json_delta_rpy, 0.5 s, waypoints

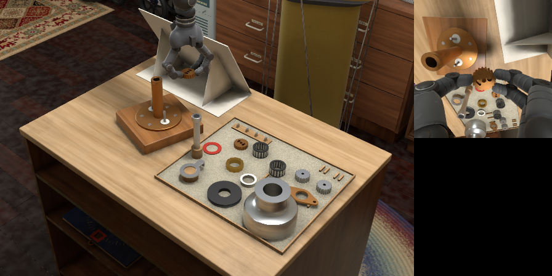R 584 -396 195, 4 3 -100, -67 74 0, 37, tips 0 -30 158, 15 29 160, -15 29 160. Base. Camera 2101 -10 1175, -77 -16 -62, -21 98 0

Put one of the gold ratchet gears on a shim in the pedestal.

{"arm": {"position": {"x": 4.4, "y": -100.9, "z": 19.8}, "rotation": {"roll": -0.2, "pitch": 0.6, "yaw": 10.6}, "grip": 0.14, "thumb": {"thumb_x": 0.0, "thumb_y": 6.8, "thumb_z": -2.4}, "index": {"index_x": 0.0, "index_y": -6.8, "index_z": -2.3}, "middle": {"middle_x": 0.0, "middle_y": -5.7, "middle_z": -2.0}}}
